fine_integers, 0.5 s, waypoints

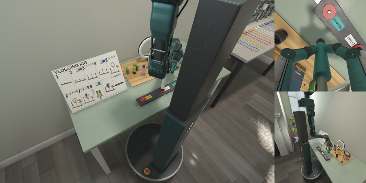R 175 -343 135, 1 -4 -100, -4 100 -4, 19, tips 0 -16 152, 17 10 152, -15 9 152. Base. Camera -230 463 846, 46 -47 -76, -72 -70 0
17492,-34288,13491,-580,31275,-634,1872,0,-1599,15156,1658,957,15156,-1546,893,15160,0,0,0

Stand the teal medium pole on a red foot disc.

9928,-36614,11297,3032,31254,345,408,0,810,13690,-1439,-784,12938,1552,-706,12959,-3,0,-3
